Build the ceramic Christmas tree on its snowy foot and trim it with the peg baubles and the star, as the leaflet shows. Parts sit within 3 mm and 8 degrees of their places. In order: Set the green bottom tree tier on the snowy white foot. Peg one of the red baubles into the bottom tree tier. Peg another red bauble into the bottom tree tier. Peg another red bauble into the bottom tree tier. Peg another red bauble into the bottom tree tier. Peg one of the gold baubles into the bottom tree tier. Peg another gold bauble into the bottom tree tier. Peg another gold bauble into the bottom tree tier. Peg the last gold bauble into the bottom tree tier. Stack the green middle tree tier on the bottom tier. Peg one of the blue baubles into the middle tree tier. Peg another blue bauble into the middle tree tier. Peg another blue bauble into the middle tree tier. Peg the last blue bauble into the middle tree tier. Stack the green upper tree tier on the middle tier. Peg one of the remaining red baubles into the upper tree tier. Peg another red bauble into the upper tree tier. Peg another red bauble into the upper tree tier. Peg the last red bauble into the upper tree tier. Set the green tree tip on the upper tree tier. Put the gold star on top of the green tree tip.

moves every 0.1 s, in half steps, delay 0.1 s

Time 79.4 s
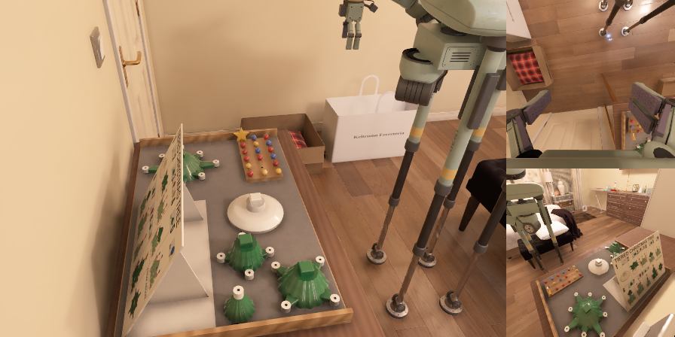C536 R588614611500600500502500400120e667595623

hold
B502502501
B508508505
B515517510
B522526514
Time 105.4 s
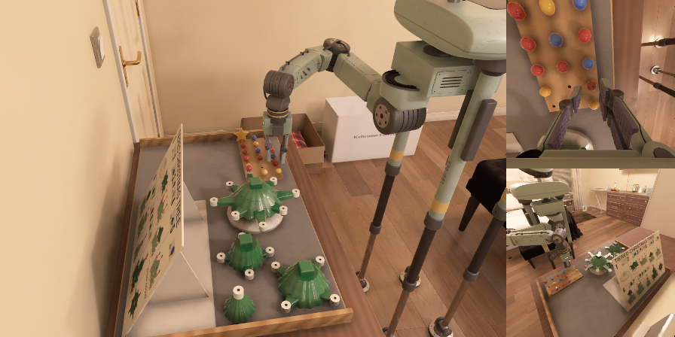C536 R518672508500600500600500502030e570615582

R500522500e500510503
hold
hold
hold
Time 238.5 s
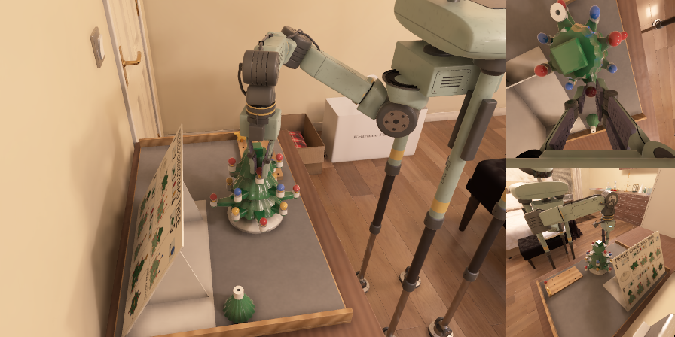C536 R504632440500600500597500477017e527589526

R500508500
R500510500
R500506500500500500510
R500502500500500500509
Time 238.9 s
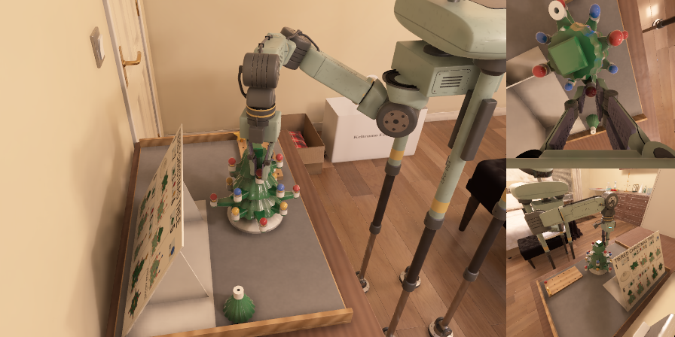C536 R504634440500600500597500477017e526590526

hold
hold
R500496500
R500476500e508484496
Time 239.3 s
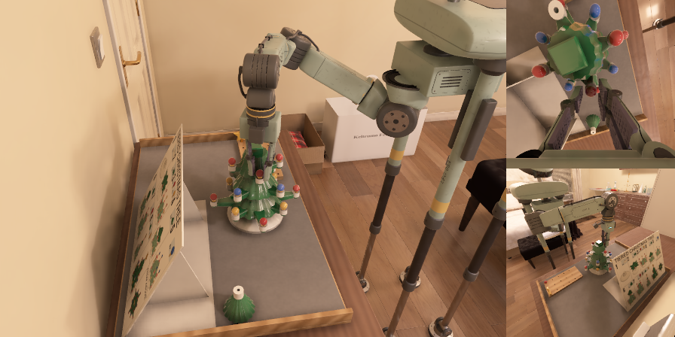C536 R504634440500600500597500477027e526590526

R500452503500500500504e512474494
R502442514e514474501
R503446527e515480513
R502456538e517486525
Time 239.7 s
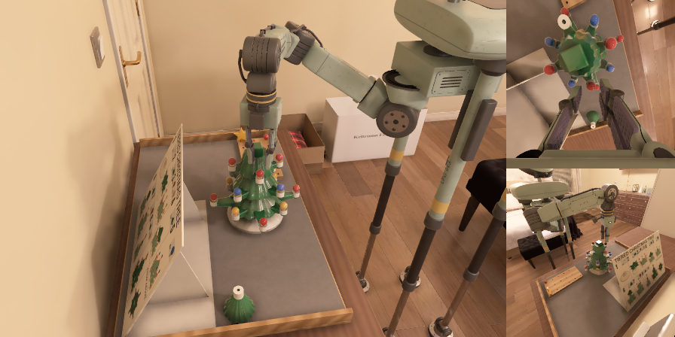C536 R504624442500600500597500477030e528586525

R504466545e518490530
R505482548e518496536
R502492551
R503496554
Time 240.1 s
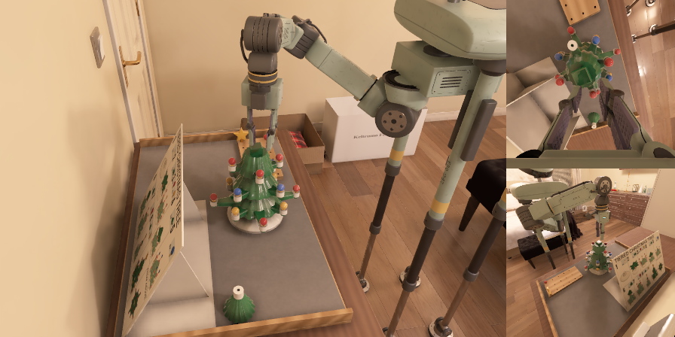C536 R505618451500600500597500477030e532584532

R503502557
R505512561
R505524568e525518558
R505540581e534526569
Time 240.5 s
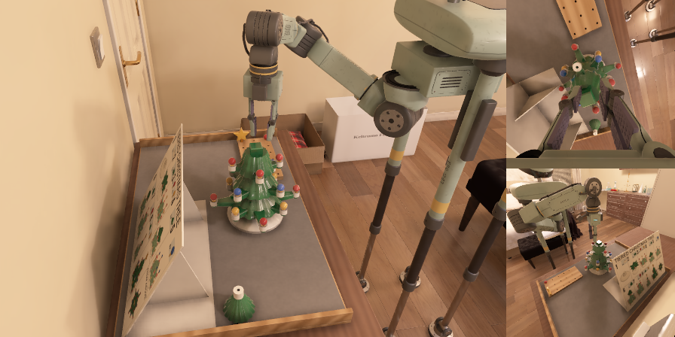C536 R506620463500600499597500477030e536587542

R506550591e537538574
R505556598e545546580
R507554599
R509554600e564532572
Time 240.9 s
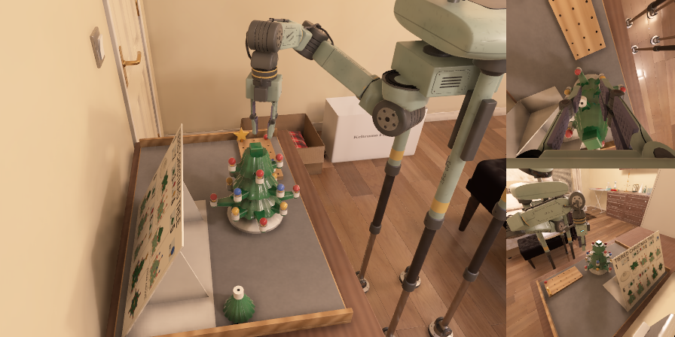C536 R507632485500600499597500477030e547597562

R507554599e576516565
R506554601e575522560
R507554599e577520554
R509556600e582514547
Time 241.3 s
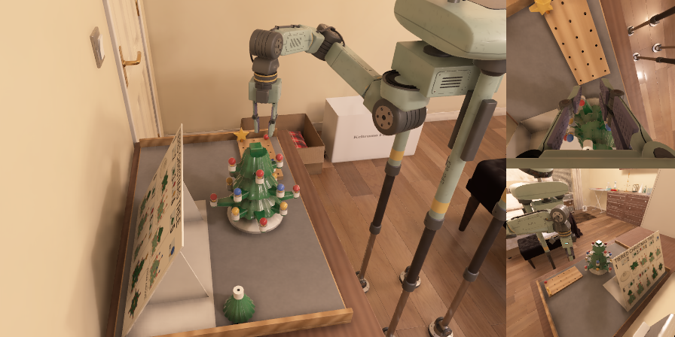C536 R508642503500600499597500477030e559601573

R509554600e578520542
R507552599e569538538
R507556602e565546533
R507556602e564544527
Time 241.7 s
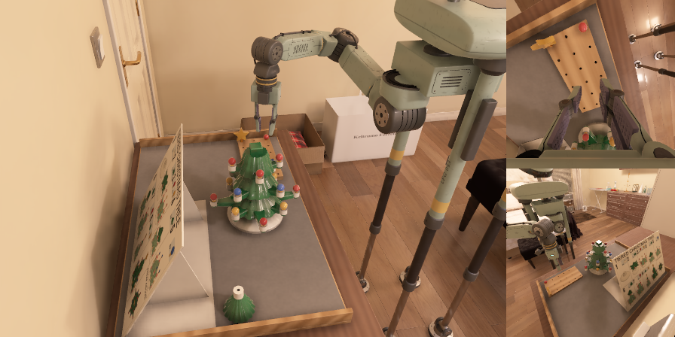C536 R510653524500600499597500477030e575606582

R507554599e561540522
R506552586e554536517
R506550574
R504544552
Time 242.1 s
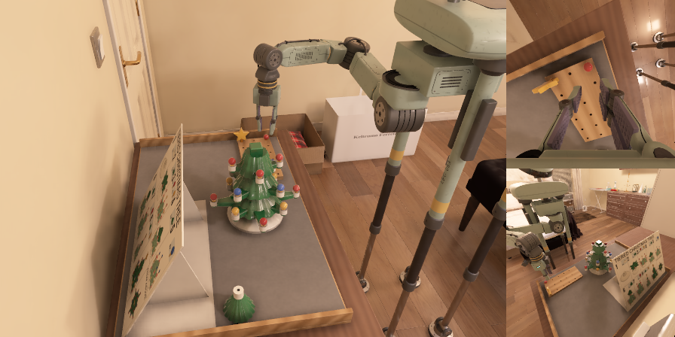C536 R511665544500600499597500477030e588616588

R501538533
R501540516
R499538504
R500526500
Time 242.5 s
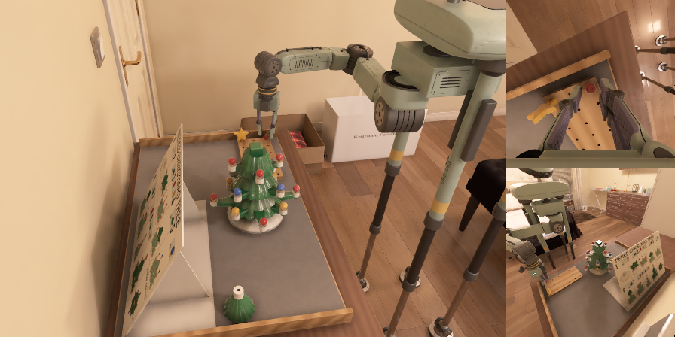C536 R512674550500600499597500477030e593623589

hold
hold
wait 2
R500500500500500500482
hold
